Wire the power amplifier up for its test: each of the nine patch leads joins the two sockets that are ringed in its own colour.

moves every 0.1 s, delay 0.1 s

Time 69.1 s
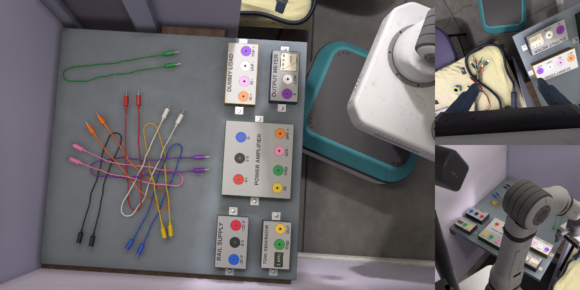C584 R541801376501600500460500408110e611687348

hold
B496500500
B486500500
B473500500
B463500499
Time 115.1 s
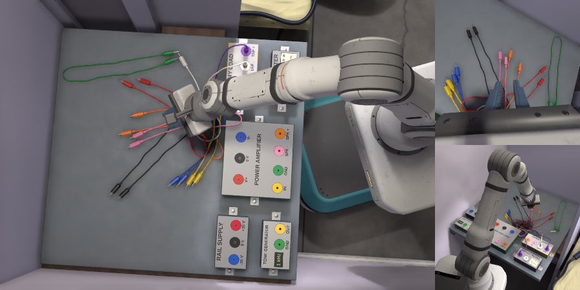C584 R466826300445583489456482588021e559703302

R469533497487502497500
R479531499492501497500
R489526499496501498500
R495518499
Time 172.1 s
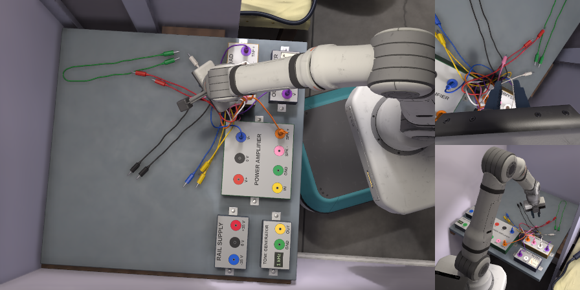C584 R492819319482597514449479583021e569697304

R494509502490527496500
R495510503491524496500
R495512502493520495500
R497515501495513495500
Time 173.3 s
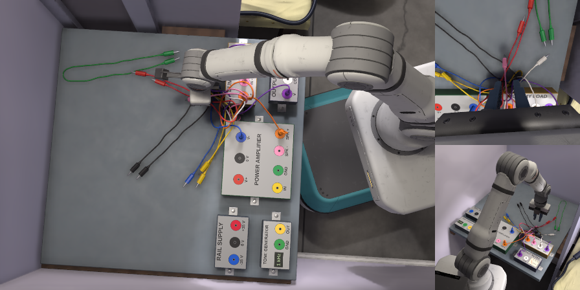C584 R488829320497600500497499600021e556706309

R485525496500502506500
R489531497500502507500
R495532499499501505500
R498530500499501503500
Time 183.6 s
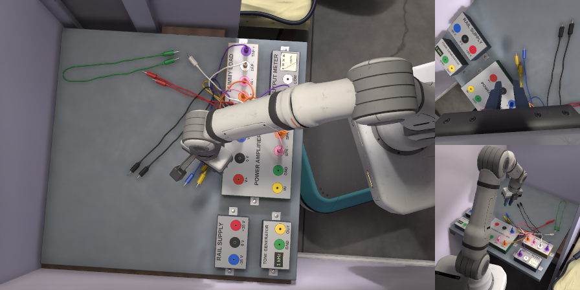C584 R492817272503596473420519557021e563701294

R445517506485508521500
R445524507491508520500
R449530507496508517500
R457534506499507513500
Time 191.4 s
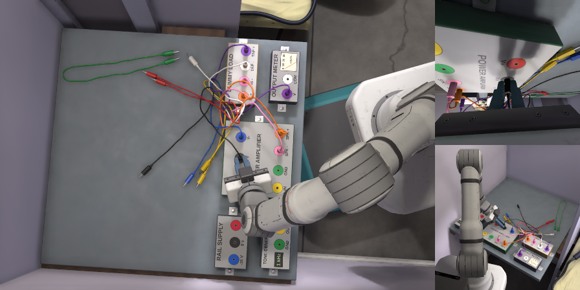C584 R514843278485574565403501476011e555715261

R500504500
R500499500
R500498500
hold
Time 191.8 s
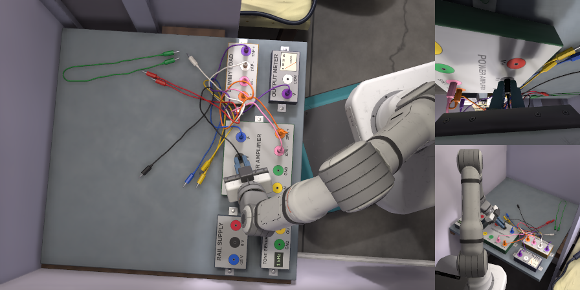C584 R514843278485575564403501476011e556715262

hold
R500500500
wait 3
R500500500500500500510
hold
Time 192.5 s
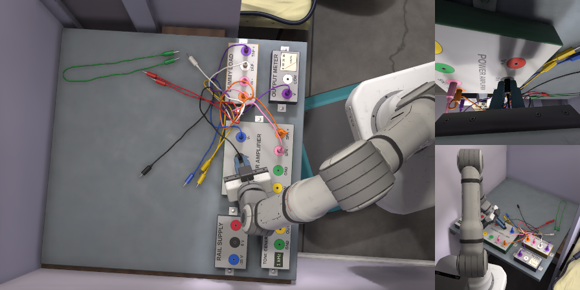C584 R514843278485576564403501476011e556714262

hold
hold
R501499500
R501495497
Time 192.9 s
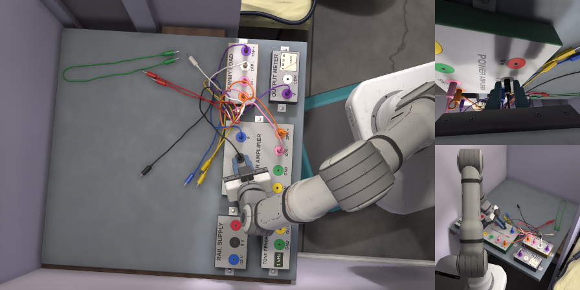C584 R514843278485576564403501476021e556714262

R502489492
R503484487
R503480485
R499475491500495502500
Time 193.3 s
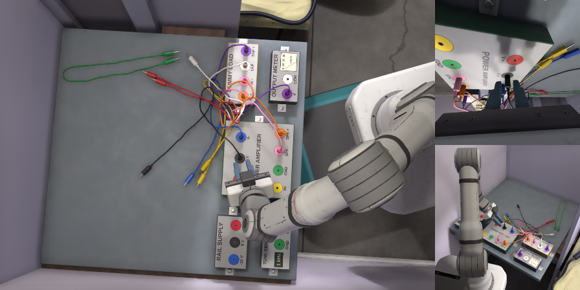C584 R515838274485576564403501476021e559712262

R493473500499489504500
R491475508500481504500
R490481513503474502500
R490486515504470501500
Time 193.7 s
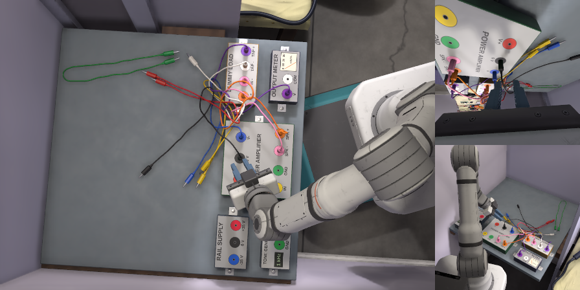C584 R512827275469575559410497456021e567704266

R490489517504470500500
R490490519505470498500
R489491520505470497500
R490493521505470496500
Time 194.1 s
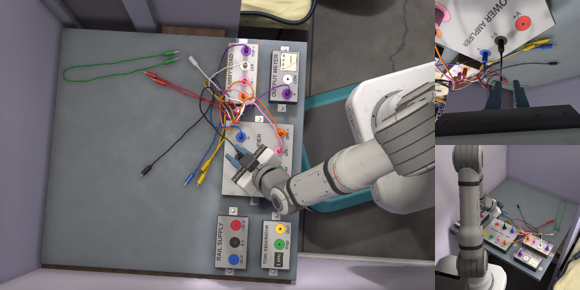C584 R507823282447572544438502421021e574698275

R490494523505470496500
R490494523506471495500
R490495524507471494500
R491496524508471494500
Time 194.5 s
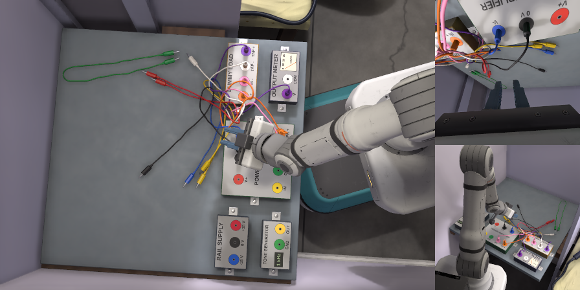C584 R503820292437574524478512403021e578694288

R491497524509472494500
R492499524511473493500
R492499523513473493500
R493500522514473493500
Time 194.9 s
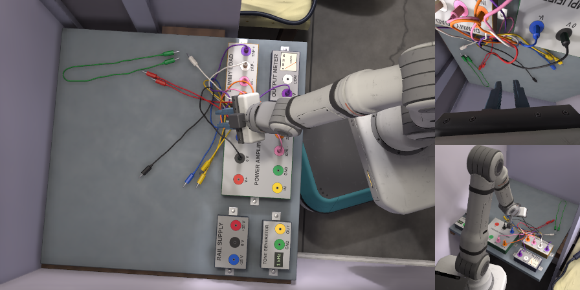C584 R500820302438578509520526406021e580692298

R493500521515474492500
R494501520516475492500
R494501520516476492500
R494501519517476492500
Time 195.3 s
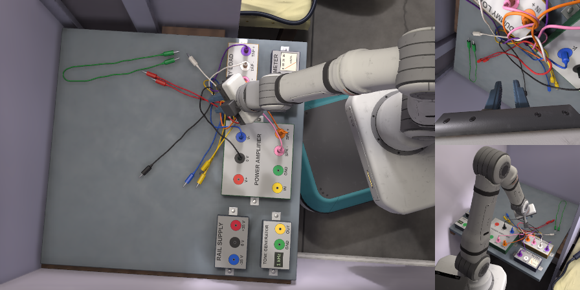C584 R497820311445584504557540428021e579692303

R494501519518476492500
R495501518518477492500
R495501518518478492500
R494501518519478492500
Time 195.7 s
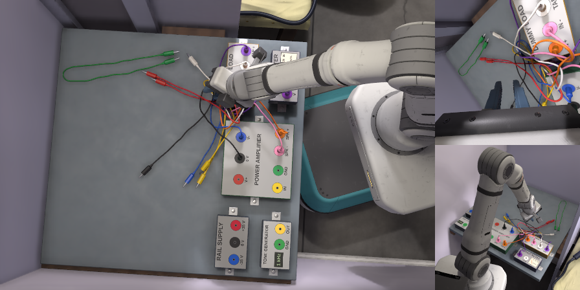C584 R494821318454588509581546464021e576694305

R494502517519478492500
R495503516520478492500
R495503516520479492500
R495504516520479492500
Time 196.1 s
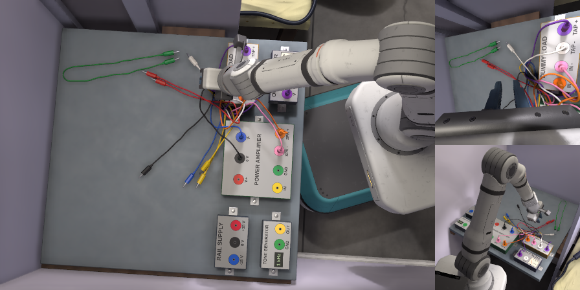C584 R492822326460589520591540506021e572696306

R495506516520479491500
R495507516520479491500
R495509516520480491500
R496511515518482492500
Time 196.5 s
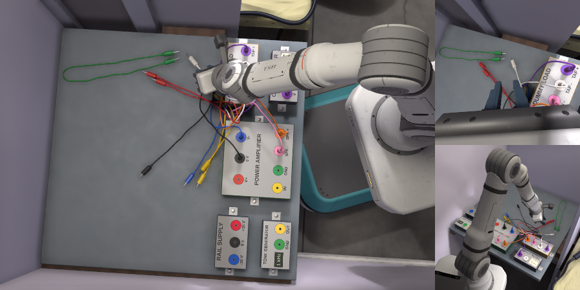C584 R490825333463586534588521544021e567698306

R496514514516484492500
R497516511511489494500
R498518507505495495500
R500513503
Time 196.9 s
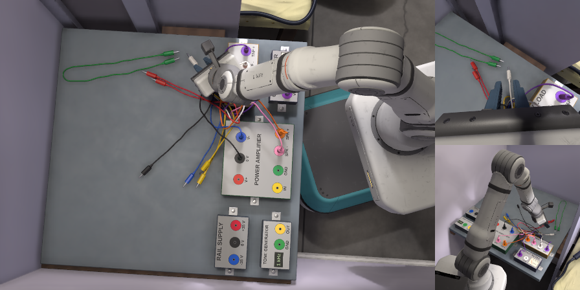C584 R488832338464583543578501563021e559703306

hold
hold
R500499500500500500500
hold
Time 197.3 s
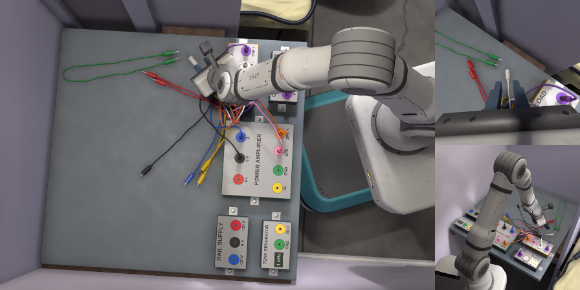C584 R488834338465583543578500563021e556705307

hold
R493505508503500502500
R487511516506500505500
R486521518508500506500
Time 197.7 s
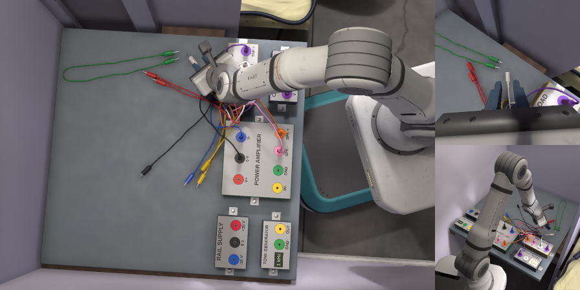C584 R486835340463581546578500563021e555706307

R489527514509500507500
R493530508507500507500
R496529503505500505500
R499523501503500503500
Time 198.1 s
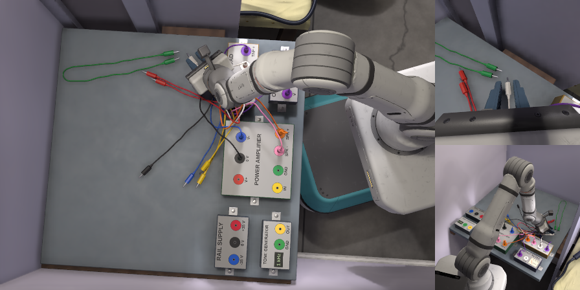C584 R482847346456572554578500563021e543717309

R500517500
R500510500
R500505500
hold
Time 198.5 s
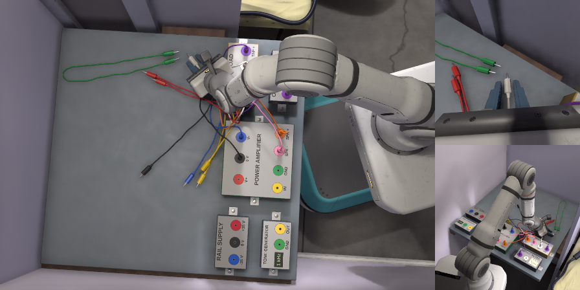C584 R482853346455570555578500563021e537723310

hold
R500500500500500500479
hold
hold
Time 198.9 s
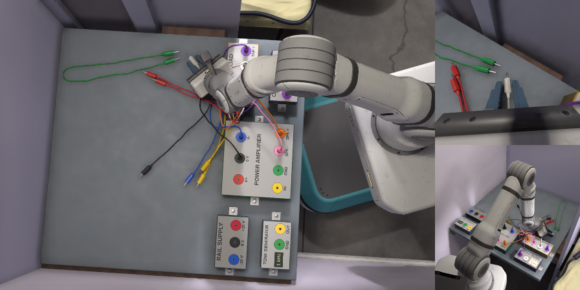C584 R482854346455570555578500563014e537724310

hold
hold
hold
R501489501500500501500
R501477501500500503500
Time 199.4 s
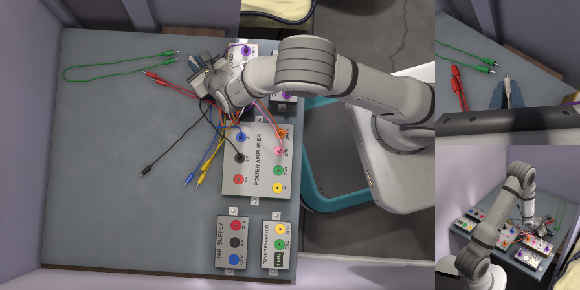C584 R482853346455570555578500563011e537724310

R506464501499501504500
R512457501497502505500
R521453500493502505500
R529454499489503504500
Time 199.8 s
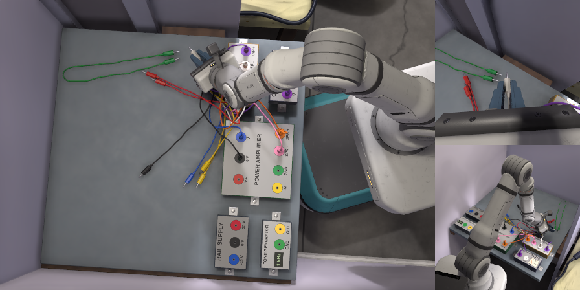C584 R485837346451569554578508562011e547713309

R537459497485504503500
R542465496482505503500
R546470496479506502500
R550474495476508501500
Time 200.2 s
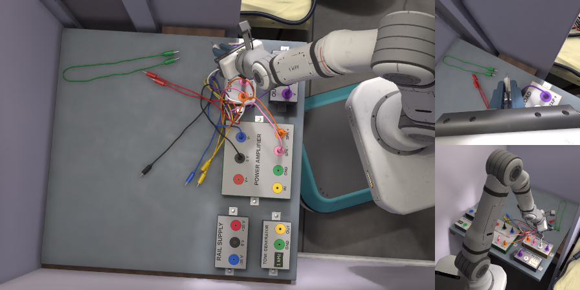C584 R502821345451577540581525553011e572696310

R551480494473509500500
R550486494472510498500
R547493494471511496500
R543499494471511495500
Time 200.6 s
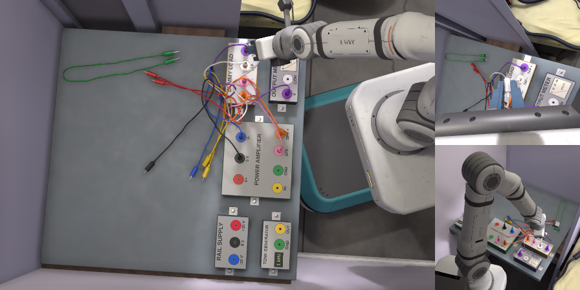C584 R523812342455588514587540528011e598688308

R538503494472511493500
R535507493472511491500
R531512492473510490500
R527515492473509489500
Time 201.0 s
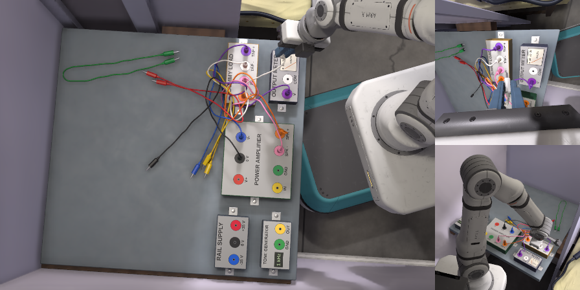C584 R539814339464592482593535496011e603687309

R523521493473508488500
R520526493474507488500
R515531494478505489500
R511533495482503490500
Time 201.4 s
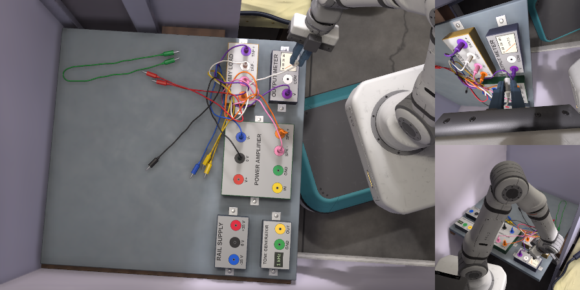C584 R548823335476584452596513475011e593692326

R505529497488501493500
R501522498494500495500
R497516497498500498500
R493512497
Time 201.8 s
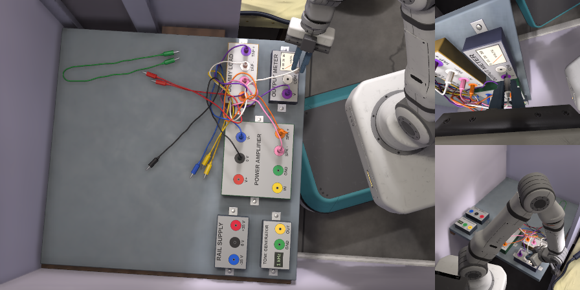C584 R550835334483577439596500473011e582702343

R490504496
R489497495
R493496496
hold
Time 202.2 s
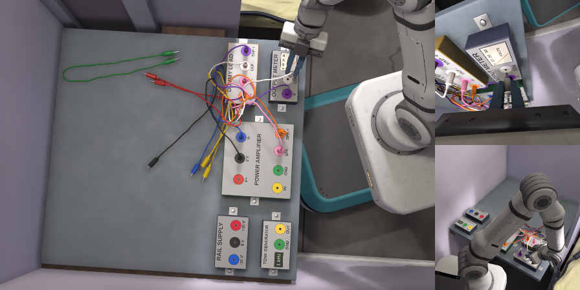C584 R546836332483578439596500473011e578704343

hold
hold
R500500500
hold
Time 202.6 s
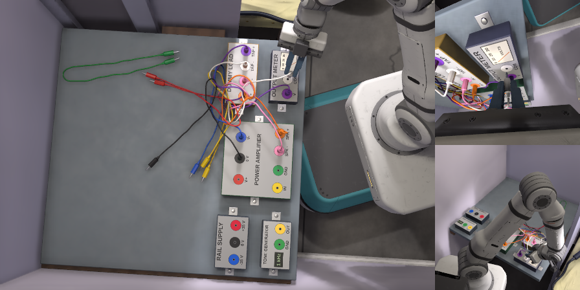C584 R546836332483578439596500472011e578703343

hold
hold
hold
R500504499498500500500
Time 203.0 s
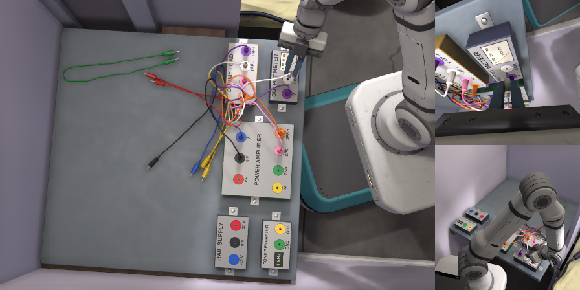C584 R546836332483578439596500472011e578703343

R499507497497500499500
R499507498
R500505499
R500504500
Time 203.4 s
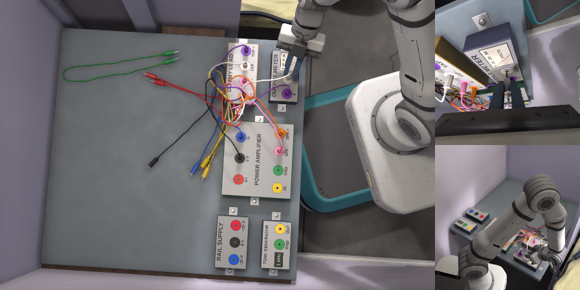C584 R546838331483576437596498473011e576706345

R500504500
hold
hold
hold
R500503500
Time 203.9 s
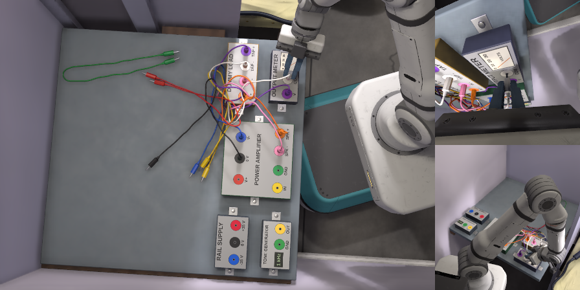C584 R546840331483576437596499472011e575707346

R500507500
R500509500
R500510500
R500511500
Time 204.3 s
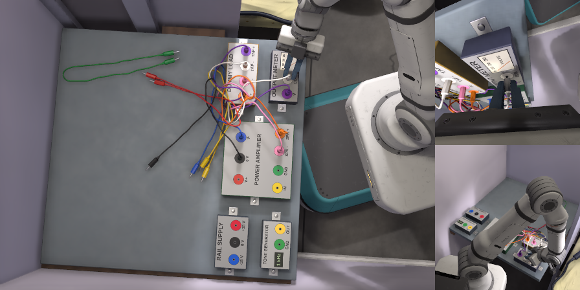C584 R546841331483576437596499473011e574708347

R499512500
R499509500
hold
R499503500
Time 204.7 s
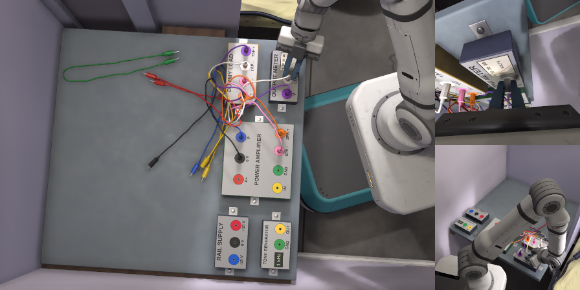C584 R546843331483575436596499473011e573710349

R500498500
R500497500
hold
hold
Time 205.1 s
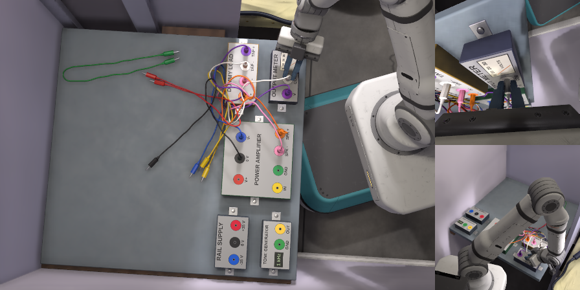C584 R546843331483576438596498473011e573709348

R500500500500500500500
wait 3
R500500500500500500510
hold
hold
